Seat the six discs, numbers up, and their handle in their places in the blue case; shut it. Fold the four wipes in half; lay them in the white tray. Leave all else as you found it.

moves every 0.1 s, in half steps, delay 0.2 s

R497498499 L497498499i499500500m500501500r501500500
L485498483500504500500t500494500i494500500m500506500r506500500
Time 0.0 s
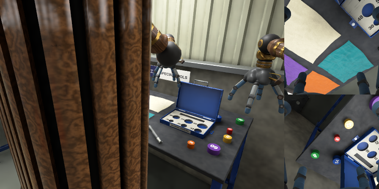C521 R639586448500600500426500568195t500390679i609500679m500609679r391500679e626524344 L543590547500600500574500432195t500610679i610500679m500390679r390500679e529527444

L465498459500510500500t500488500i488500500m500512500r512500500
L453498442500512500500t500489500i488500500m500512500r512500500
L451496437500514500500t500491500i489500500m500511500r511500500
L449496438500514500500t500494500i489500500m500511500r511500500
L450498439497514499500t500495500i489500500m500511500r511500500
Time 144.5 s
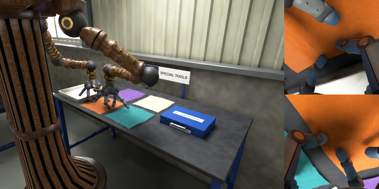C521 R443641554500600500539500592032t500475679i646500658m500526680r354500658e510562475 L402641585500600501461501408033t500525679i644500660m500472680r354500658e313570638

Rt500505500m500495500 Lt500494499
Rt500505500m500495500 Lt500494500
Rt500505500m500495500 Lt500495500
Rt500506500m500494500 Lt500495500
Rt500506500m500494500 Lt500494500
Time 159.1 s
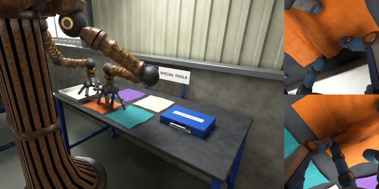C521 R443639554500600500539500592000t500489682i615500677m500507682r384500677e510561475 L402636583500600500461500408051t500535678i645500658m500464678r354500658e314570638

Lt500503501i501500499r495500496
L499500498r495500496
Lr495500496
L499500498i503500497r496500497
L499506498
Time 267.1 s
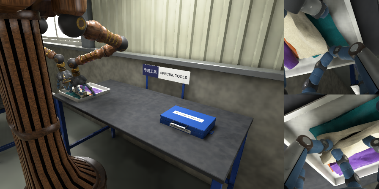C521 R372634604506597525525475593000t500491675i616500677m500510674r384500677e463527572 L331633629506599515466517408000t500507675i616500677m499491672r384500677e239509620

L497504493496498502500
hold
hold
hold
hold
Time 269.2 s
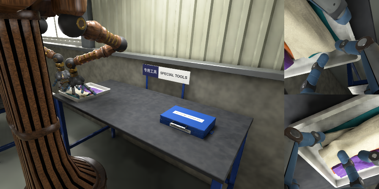C521 R369634599506597524524476594044t500468679i646500657m500532679r355500659e461528572 L328633628505599513466514407026t500523679i646500657m500477679r354500658e238506619

R499472487 L497474499
R500468487 L498470501
R504466489e502476505 L499468503e502464504
R510458498e499480503 L503462507e507456510
R516452506e516466501 L509452516e511450515
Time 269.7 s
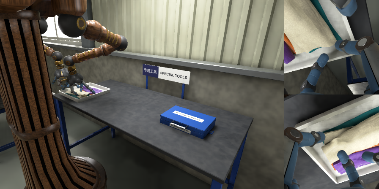C521 R368628596506597524524476594044t500468679i646500657m500532679r355500659e462527572 L327627628505599513466514407026t500523679i646500657m500477679r354500658e237501618

R522448510 L513448518e511448515
R526450514 L516450521e521448521
R534466526494504501500 L526468538498504501500
R548484542486510504500 L540486559495510502500
R554494550485512505500 L547494569491512504500
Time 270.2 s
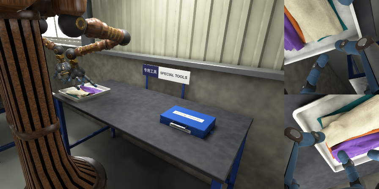C521 R373615599505597523524476594044t500468679i646500657m500532679r355500659e467517572 L330615633505599513466513407026t500523679i646500657m500477679r354500658e240488622

R556494551485512505500e532492483 L549494568491510504500
R555492547485512505500e526492486 L548492566493510503500
R552490547485510505500e523494487 L545492565493510503500
R554492546485510505500e517498490 L545492565493510503500
R551492545487510506500e512500492 L544492561493510503500
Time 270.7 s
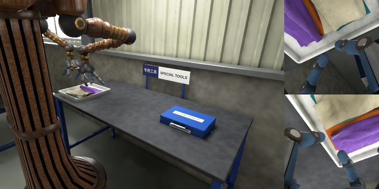C521 R388614613503600508535492593044t500468679i646500657m500532679r355500659e477515567 L343613652502600504456505410026t500523679i646500657m500477679r354500658e257481638

R532496527493508503500e506504495 L528496538
R510498507 L509498511
hold
hold
hold
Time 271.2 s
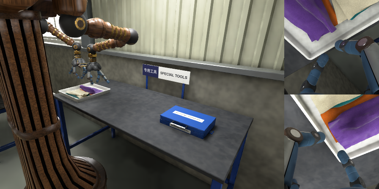C521 R396613621500600500541500591044t500468679i646500657m500532679r355500659e480515565 L350613663500600500452500412026t500523679i646500657m500477679r354500658e268479647

hold
R504500498
R502502499
hold
hold
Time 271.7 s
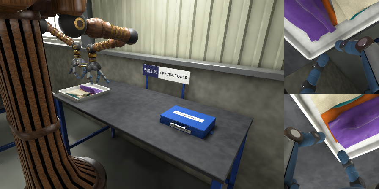C521 R396613621500600500541500591044t500468679i646500657m500532679r355500659e480515565 L350613663500600500452500412026t500523679i646500657m500477679r354500658e268479647

hold
R482502480503508503500t500505500m500495500
R465508461506514508500
R457512454507516510500t500505500m500495500e505524491
R458510456507518510500t500502499m500496498
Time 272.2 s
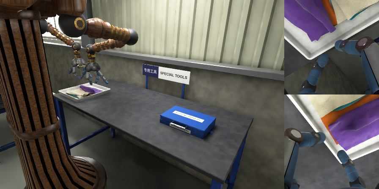C521 R393614618498600502544499590040t500471679i646500657m500530679r355500659e480516565 L350612663500600500452500412026t500523679i646500657m500477679r354500658e268479646

R458512456505518511500t500507497i495500504m500489495r502500502
R458512456505516511500t500502499i499500500m500497499r499500499
R455512455507516510500t500505498i496500503m500493497r501500501e498530492
R458512457506516508500t500507497i493500505m500491496r505500504e498526495
R471518471502510505500t500496502i503500498m500505503r498500498
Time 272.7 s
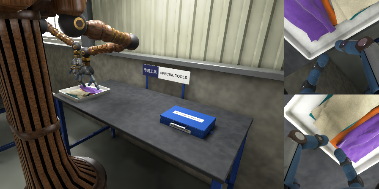C521 R381617607490599508558499581025t500477677i643500659m500522676r356500659e482524562 L350612663500600500452500412026t500523679i646500657m500477679r354500658e268479646

R484526485t500494503i504500497m500508504
R491528491
R494528492i502500498
R495528494i501500499
R492526493e491516500
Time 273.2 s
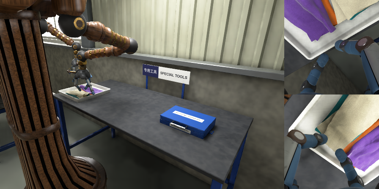C521 R375624602487599511563500577031t500475679i645500658m500525678r354500658e480530561 L350612663500600500452500412026t500523679i646500657m500477679r354500658e268479647

R495516494e494508501
R498504496e498500501
Re501496502
hold
R501500497
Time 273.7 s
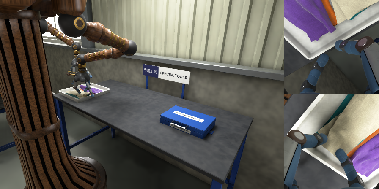C521 R374628601487599511563500577032t500474679i646500658m500526678r354500658e479533561 L350612663500600500452500412026t500523679i646500657m500477679r354500658e268479647

R501508497
R501516497
R499520498
R499520498
R498516496
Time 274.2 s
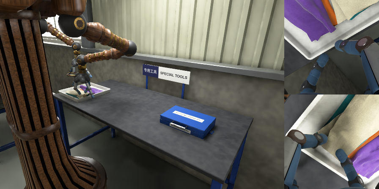C521 R374631601487599511563500577032t500474679i646500658m500526678r354500658e478534561 L350612663500600500452500412026t500523679i646500657m500477679r354500658e268479647

R500510496
R501506497
R501506497
R501508497
R501508497
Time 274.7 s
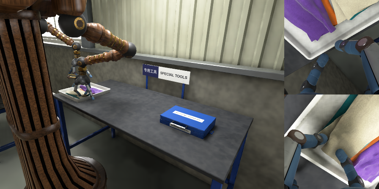C521 R374635601487599511563500577032t500474679i646500658m500526678r354500658e478537560 L350612663500600500452500412026t500523679i646500657m500477679r354500658e268479647

hold
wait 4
R498498496
hold
hold
hold
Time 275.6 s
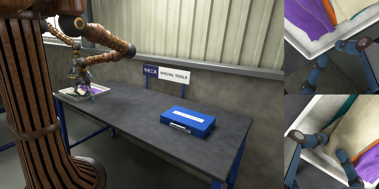C521 R374636601487599511563500577032t500474679i646500658m500526678r354500658e477538560 L350612663500600500452500412026t500523679i646500657m500477679r354500658e268479647

Rt500505500m500496500
hold
Rt500505500m500496500
Rt500505500m500495500
Rt500505500
Rt500505500m500495500
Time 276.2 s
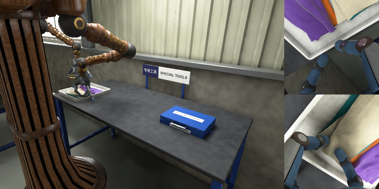C521 R374636601487599511563500577023t500480679i646500658m500522679r354500658e477538560 L350612663500600500452500412026t500523679i646500657m500477679r354500658e268479647

Rt500505500m500495500
Rt500505500m500495500
Rt500505500m500495500
Rt500505500m500495500
Rt500505500m500494500
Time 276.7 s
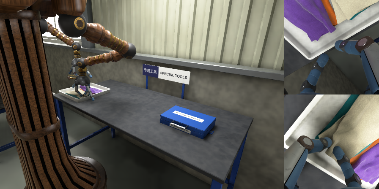C521 R374636601487599511563500577008t500487679i646500658m500515679r354500658e477538560 L350612663500600500452500412026t500523679i646500657m500477679r354500658e268479647

Rt500506499m500494499
Rt500508500m499492499
Rt500507500m499491501
hold
Rt500516492i497500503m499479487r503500503
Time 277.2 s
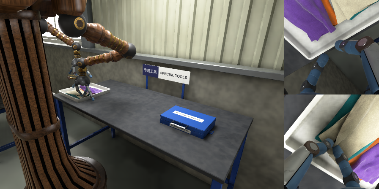C521 R374636601487599511563500577000t500492682i646500658m501512682r354500658e477538560 L350612663500600500452500412026t500523679i646500657m500477679r354500658e268479647

Rt500528484i494500505m500463474r507500506
Rt500536478i492500506m500453463r507500506
Rt500533479i492500506m500452464r508500506
Ri492500506r508500506
Ri492500505r508500506
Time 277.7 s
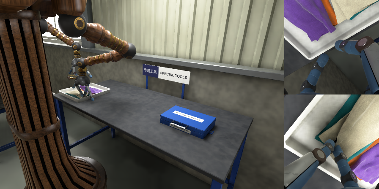C521 R374636601487599511563500577000t500495681i640500662m500513684r360500662e477538560 L350612663500600500452500412026t500523679i646500657m500477679r354500658e268479647

Ri492500505r508500505
Ri492500505r508500505
Ri492500505r508500505
Ri492500504r508500505
Ri492500504
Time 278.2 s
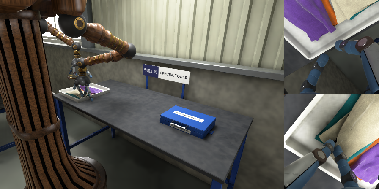C521 R374636601487599511563500577000t500496681i629500670m500513684r372500671e477538560 L350612663500600500452500412026t500523679i646500657m500477679r354500658e268479647

Ri493500504r503500501
R499496498i495500503r501500500
R498494496i496500502r501500500
R498494495r503500501e500492504
R499494494r504500502
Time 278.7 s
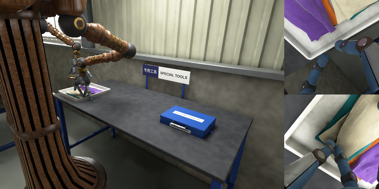C521 R374636601487599511563500577000t500496681i618500676m500513684r379500675e477538560 L350612663500600500452500412026t500523679i646500657m500477679r354500658e268479647

R500494496r504500501
R498492496r503500501
R498494495
R494496492
R492498488
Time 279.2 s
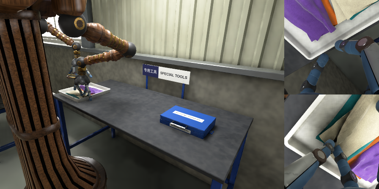C521 R373634600487599511563500577000t500496681i615500677m500513684r385500677e477537560 L350612663500600500452500412026t500523679i646500657m500477679r354500658e268479647

R492498488
R495500489
R495500489
R493498490
R493498490
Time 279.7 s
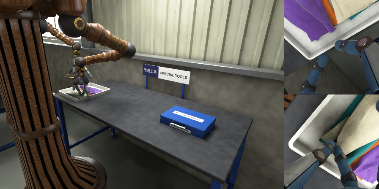C521 R372634598487599511563500577000t500496681i615500677m500513684r385500677e477537560 L350612663500600500452500412026t500523679i646500657m500477679r354500658e268479647

R494500492
R498500495
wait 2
Rt500531480i501500500m500452465r499500500
Rt500517489i509500496m500467477r491500496
Rt500496496i520500489m500493490r480500489
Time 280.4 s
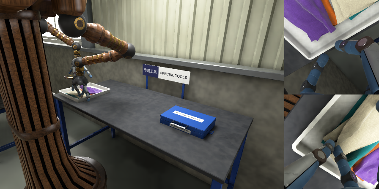C521 R370634597487599511563500577000t500496681i615500677m500513684r385500677e476538560 L350612663500600500452500412026t500523679i646500657m500477679r354500658e268479647

Rt500481499i523500486m500514498r477500486
Rt500478499i520500486m500514495r480500486
Rt500478500i513500489m500516498r487500489
R501498497t500493499m500506499r493500494
hold
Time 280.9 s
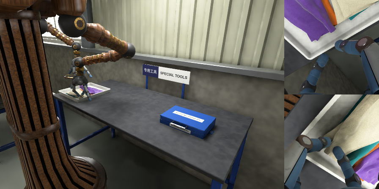C521 R370634597487599511563500577020t500480680i639500664m500520680r361500664e476538560 L350612663500600500452500412026t500523679i646500657m500477679r354500658e268479647

Rt500503500m500499501
hold
R498496496
hold
hold
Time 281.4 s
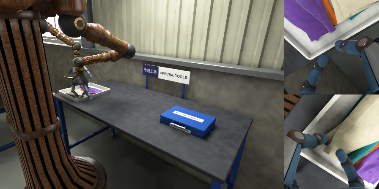C521 R371634597487599511563500577033t500474679i646500657m500526679r354500658e476538560 L350612663500600500452500412026t500523679i646500657m500477679r354500658e268479647

R501498497
R501496497
R501488497e502490504
R501480497e502484505
R499478498
R499478498
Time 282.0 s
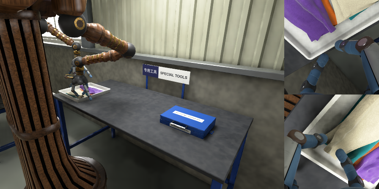C521 R370633597487599511563500577032t500474679i646500657m500526679r354500658e476537561 L350612663500600500452500412026t500523679i646500657m500477679r354500658e268479647

R499478498
R502476499
R510474508
R518472520e513478500
R522470525e514470502
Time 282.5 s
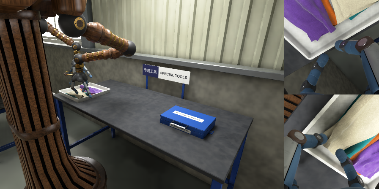C521 R371627597487599511563500577032t500474679i646500657m500526679r354500658e477534561 L350612663500600500452500412026t500523679i646500657m500477679r354500658e268479647

R524472529
R535482537
R544492548e518488492
R547496553e516488493
R547496555e515488493
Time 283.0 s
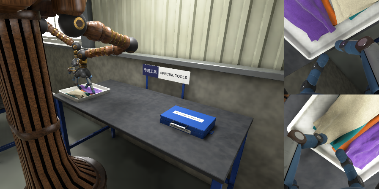C521 R377620605487599511563500577032t500474679i646500657m500526679r354500658e481528561 L350612663500600500452500412026t500523679i646500657m500477679r354500658e268479647

R548496553e513488494
R543496546e509492496
R523498527e504496498
R507498506
hold
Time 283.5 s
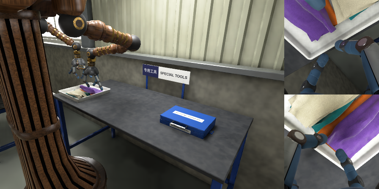C521 R390620620487599510563500578032t500474679i646500657m500526679r354500658e485525559 L350612663500600500452500412026t500523679i646500657m500477679r354500658e268479647

hold
R501502497503492501500t500503500m500497500 L502502495498500496500t500503500m500497500
R502504499501486502500t500505498i500500501m500494497r501500501 L504508494496500491500t500505500m500495500
R502504499500484500500t500502500m500498500r500500499 L503510492495500489500
R501504497500484500500t500504498i498500502m500495497r501500501 L502510490495500489500
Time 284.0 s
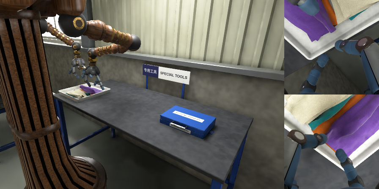C521 R391620621486598511561500579031t500475679i646500657m500525679r354500658e486525559 L350613662501600499452500412027t500524679i646500657m500477679r354500658e267480646

R503504497500484500500t500508496i495500504m500488494r506500505 L504512489495500489500
R503504497500484500500t500501500i500500499m500499500r499500500 L505512491495500489500
R503504497500484500500t500502499i498500502m500497499r503500503e496494506 L505510491493500490500e489518494
R502506499500486500500t500494503i503500497m500508505r497500497 L503512492494500492500
R500512500500492500500t500496502r498500498 L505516491498500495500
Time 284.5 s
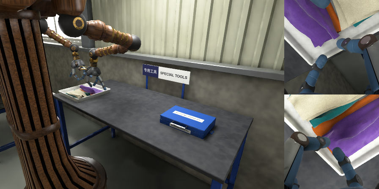C521 R391621621485598508548500587013t500483676i643500660m500515674r357500660e486525559 L352616661512599494452501412036t500528679i646500657m500473679r354500658e261486643

R499518498i502500498m500505503 L506520489
R499520498r495500496 L506522489
R499520498 L506524489
R497522499r497500497 L507524490
R497520499 L505520491
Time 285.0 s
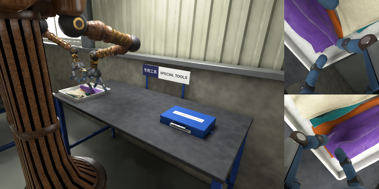C521 R391625621484599507542500591025t500478679i646500657m500522679r357500660e485526559 L353622659516598491452500412036t500528679i646500657m500472679r354500658e261491643

R499512498 L503512492
hold
hold
hold
R501506497e494498505 L499504498
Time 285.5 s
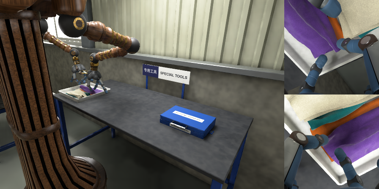C521 R391630622484599507543500591025t500477679i646500657m500522679r354500657e483529559 L354626657516598492452500412036t500528679i646500657m500472679r354500658e261495644

R499516498 L498510496
R499520498 L500514496
R501518497 L502514495
R501512497 L502514495e510512507
R500508496 L500512496
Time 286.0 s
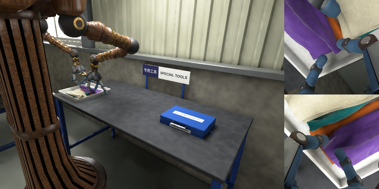C521 R391633622484599507543500591025t500477679i646500657m500522679r354500657e483530559 L354629657516598492452500412036t500528679i646500657m500472679r354500658e261496644

R498508496 L498510496
R501508497 L498508496
R501506497 L499506498
R501506497 L499506498
L500508496
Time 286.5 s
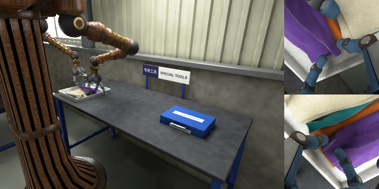C521 R391636622484599507543500590025t500477679i646500657m500522679r354500657e482532559 L354632657516598492452500412036t500528679i646500657m500472679r354500658e262499644

L500506496
L501502497
hold
hold
Rt500502500m500497500 Lt500497500m500503500
Rt500505500m500495500 Lt500495500m500505500
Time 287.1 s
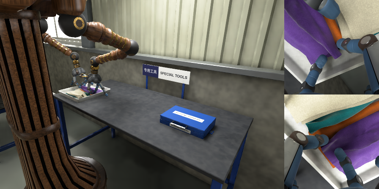C521 R391637622484599507543500590025t500477679i646500657m500522679r354500657e482533559 L354634657516598492452500412036t500528679i646500657m500472679r354500658e262501644

Lm500506500
Rt500505500m500495500 Lt500495500m500506500
Rt500505500m500495500 Lt500495500m500506499
Rt500505500m500495500 Lt500495500m500506499
Rt500505500m500494500 Lt500495500m500506500
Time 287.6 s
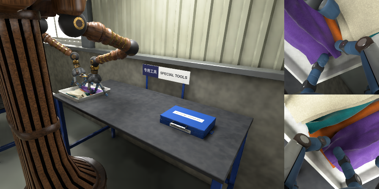C521 R391637622484599507543500590014t500483679i646500657m500517679r354500657e482533559 L354634657516598492452500412023t500522679i646500657m500479679r354500658e262501644

Rt500505500m500494500 Lt500495500
Rt500505500m500494500 Lt500495500m500505500
Rt500505500m500493501 Lt500495500m500506500
Rt500505500m500492501 Lt500495500m500506500
Rt500507500m500491499 Lt500495500m500506500
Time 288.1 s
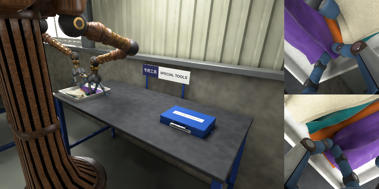C521 R391637622484599507543500590000t500490679i646500657m500510680r354500657e482533559 L354634657516598492452500412008t500514679i646500657m500486679r354500658e262501644

Rt500507500m500492497 Lt500495500m500507501
Rt500513492i496500503m500478488r504500503 Lt500494499m500508500
Rt500523483i493500506m500462476r507500506 Lt500492500m500509499
Rt500531476i492500506m500454466r508500506 Lt500492499m500507497
Rt500531477i492500506r508500506 Lt500485491i497500503m500524488r502500502
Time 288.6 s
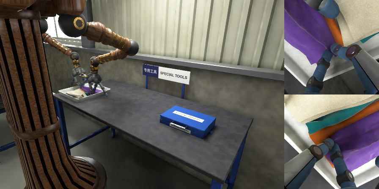C521 R391637622484599507543500590000t500492682i644500659m500506682r356500659e482533559 L354634657516598492452500412000t500510681i646500657m500491683r354500658e262501644

Ri492500506r508500506 Lt500476482i493500506m500540475r506500505
Ri492500505r508500505 Lt500469477i492500506m500550465r509500508
Ri492500505r508500505 Lt500468477i492500506r508500507
Ri492500505r508500505 Li492500506r508500506
Ri493500504r508500505 Li492500505r508500506
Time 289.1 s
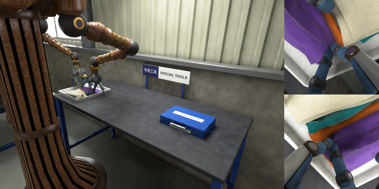C521 R391637622484599507543500590000t500491681i633500667m500503680r367500667e482533559 L354634657516598492452500412000t500511682i640500662m500493683r359500662e262501644

Ri493500504r508500504 Li492500505r506500504
Ri493500504r509500504 Li492500505
Ri494500503r508500504 Li492500505
Ri494500503r505500503 Li492500505r503500502
Ri495500502 Li491500504r505500503
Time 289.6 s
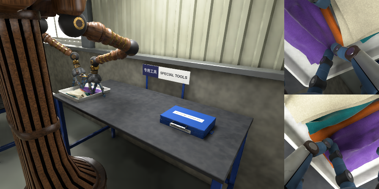C521 R391637622484599507543500590000t500491681i621500674m500503680r381500675e482533559 L354634657516598492452500412000t500511682i627500671m500494682r371500671e262501644

Ri497500502 Li493500503
R499496498 L498498496i495500502r502500501
R498494496 L498494495r502500501
R498492495 L497492493r502500501
R498490495 L498490492
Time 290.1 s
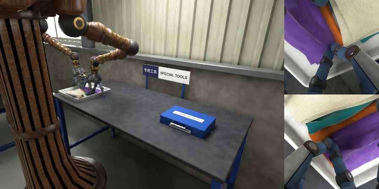C521 R391637622484599507543500590000t500491681i616500677m500503680r384500677e482533559 L354634657516598492452500412000t500511682i617500676m500494682r375500673e262501644

R497492493504500498500 L496492491504500498500r502500501
R495494489508500494500 L493496490506500495500r502500501
R492496486509500491500 L492500486509500491500
R490496487511500491500e491488513 L491500484511500491500r502500501e472508473
R491496489511500491500 L490500487511500491500
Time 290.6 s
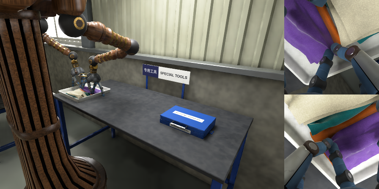C521 R390635621486599510542497590000t500491681i616500677m500503680r384500677e482532559 L353633655517598494452503413000t500511682i616500677m500494682r378500675e259500642

R493496490511500491500 L492498486511500491500
R494498487509500491500 L492498486511500491500r501500500
R492498486512500492500t500503498i512500494m500504499r488500494 L492500486512500492500
R493496490510500493500t500502498i520500489r480500489 L495500489508500494500r502500500
Ri522500487m500504498r478500487 Lr503500501
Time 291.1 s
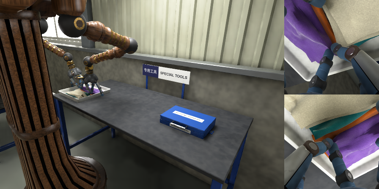C521 R388634618495598520542483589000t500491681i616500677m500503680r384500677e480530561 L350633652526596505452517414000t500511682i616500677m500493682r380500676e250503633

Rt500502498i516500489m500500496r484500489 L499498498502500499500r504500502
Rt500502498i509500493m500496496r491500493
Rt500503498m500493496 Lr502500501
Ri501500499m500494497
Rt500494501i501500499m500502499r496500496
